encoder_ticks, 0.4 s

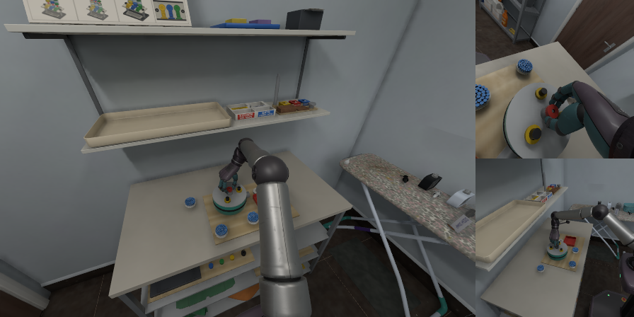R joints 18 59 8 48 25 91 -121, 634 -58 117, 0 0 -100, -25 97 0, 25, tips 17 27 124, 24 66 125, 6 67 125, -10 42 56, -22 40 52. Torso joints 697. Base. Camera 27 123 741, 77 -29 -57, -35 -94 0
2257,2725,2143,2597,2332,3081,668,25,17,27,124,24,66,125,6,67,125,-10,42,56,-22,40,52,697,0,0,2048

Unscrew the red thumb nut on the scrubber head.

2251,2511,2073,2988,2553,2571,1034,37,15,20,124,24,73,125,6,73,125,-10,41,62,-21,39,57,697,0,0,2048
